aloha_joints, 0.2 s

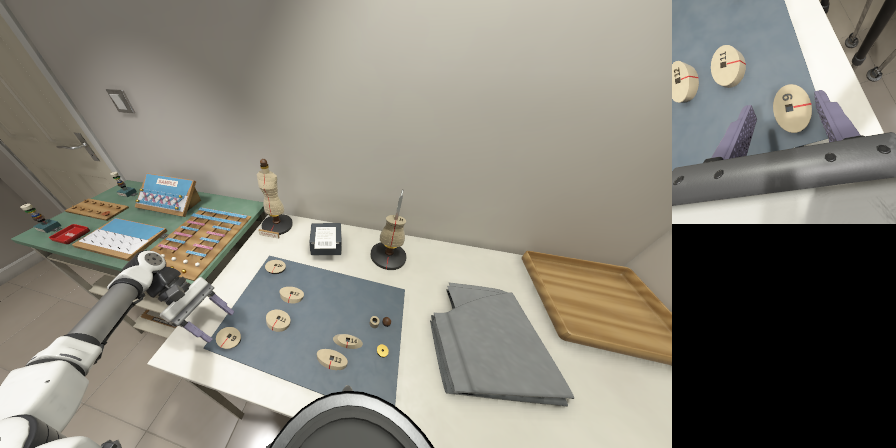R joints -101 87 101 80 54 104 124, 483 362 72, -16 -69 -71, -97 24 -1, 67. Torso joints 653. Base. Head 9 40. Camera 254 13 654, 75 12 -65, 15 -99 0
[-1.770, 1.510, 1.770, 1.400, 0.948, 1.817, 2.159, 0.61, 0.653, 0.000, 0.000, 0.000, 0.155, 0.701]

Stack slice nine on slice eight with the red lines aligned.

[-1.773, 1.518, 1.780, 1.392, 0.947, 1.819, 2.174, 0.61, 0.650, 0.000, 0.000, 0.000, 0.155, 0.701]
